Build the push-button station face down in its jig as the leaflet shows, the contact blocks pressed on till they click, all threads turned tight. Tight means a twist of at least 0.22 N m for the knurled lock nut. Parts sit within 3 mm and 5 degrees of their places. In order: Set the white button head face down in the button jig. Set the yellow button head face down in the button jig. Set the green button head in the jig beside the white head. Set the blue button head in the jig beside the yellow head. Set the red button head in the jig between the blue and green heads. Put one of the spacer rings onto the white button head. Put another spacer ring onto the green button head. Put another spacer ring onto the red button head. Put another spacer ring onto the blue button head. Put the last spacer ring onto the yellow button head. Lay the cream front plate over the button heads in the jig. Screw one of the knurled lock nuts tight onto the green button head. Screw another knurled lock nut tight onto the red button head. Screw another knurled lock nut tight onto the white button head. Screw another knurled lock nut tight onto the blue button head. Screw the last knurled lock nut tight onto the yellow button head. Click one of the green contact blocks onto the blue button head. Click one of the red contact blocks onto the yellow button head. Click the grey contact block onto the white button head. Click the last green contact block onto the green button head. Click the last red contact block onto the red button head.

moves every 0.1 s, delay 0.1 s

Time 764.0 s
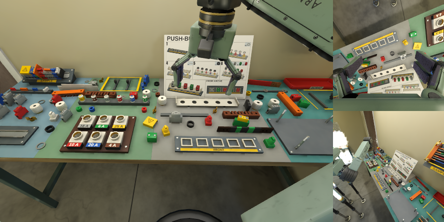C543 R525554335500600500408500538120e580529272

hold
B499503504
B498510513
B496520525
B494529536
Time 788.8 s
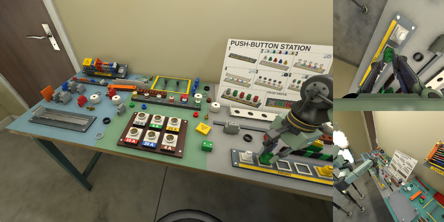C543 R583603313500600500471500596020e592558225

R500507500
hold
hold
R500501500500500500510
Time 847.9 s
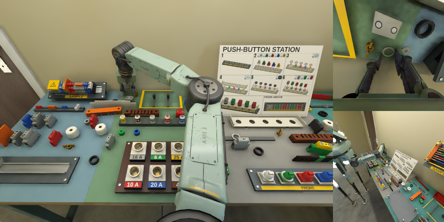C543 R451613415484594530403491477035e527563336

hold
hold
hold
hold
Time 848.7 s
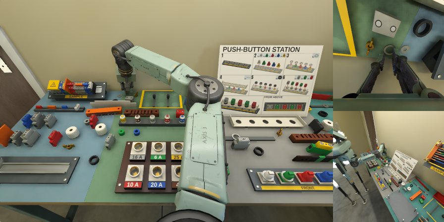C543 R451611415484594530403491477020e527562335

R504453497500501500500
R511455492500503500500
R526464482500506500500
R535476476500508500500
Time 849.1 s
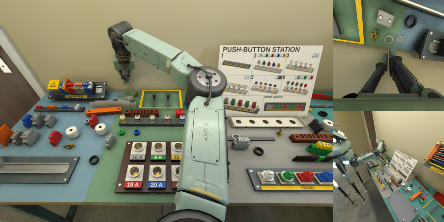C543 R452593413484594531403491479000e527554334

R525490483
hold
R499502500499500499500
hold
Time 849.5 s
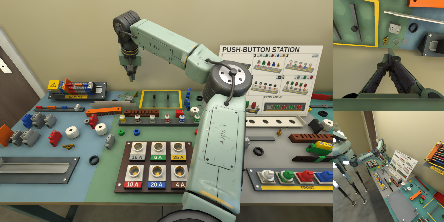C543 R462587407486594532402490486000e537549329

hold
R496502500499500500537
R491505501498501499500
R484508502497501499500
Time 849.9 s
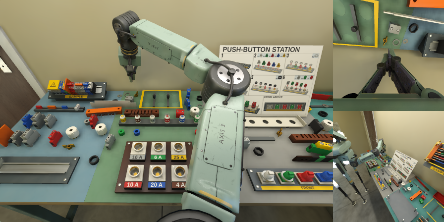C543 R461587407487594531401491486000e536549330

R479510503496501499500
R482509503496501499500
R488507502498501499500
R494503501499501499500
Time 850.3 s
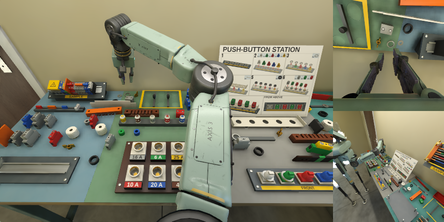C543 R454591408489596526401492488028e527551333

R496502500
hold
hold
hold
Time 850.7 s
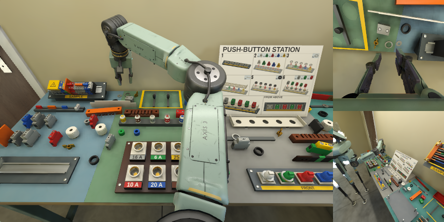C543 R452592408490596526401493489037e525551333

hold
hold
R500502501502496500463
R500506503504490500500
R500512505508481500500
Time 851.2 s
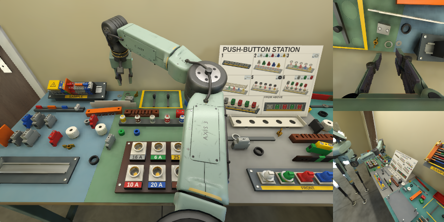C543 R452592408489596527401493485033e525551333

R500517508512474500500
R500521509514469501500
R499522509513470502500
R496522509509479503500
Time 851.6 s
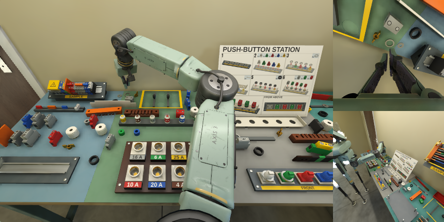C543 R452600412477591536414498449000e533557333

R494522509505489502500
R494520508502495501500
R495517506
R497514503
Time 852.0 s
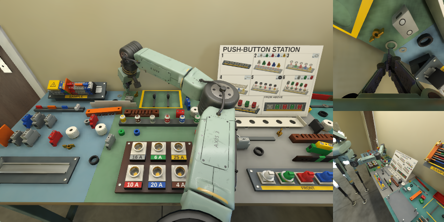C543 R450608415469588537423500436000e537565333

R499511501
R500507500
hold
R500501500
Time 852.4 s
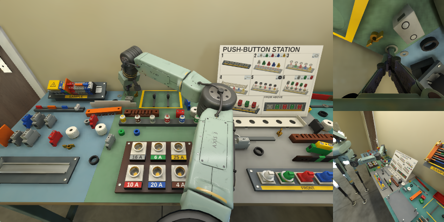C543 R449612415469588537423500436000e536567333

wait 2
R499500497499500499500
R498501493497500497500
R496501489495500496500
R496501488494500495500
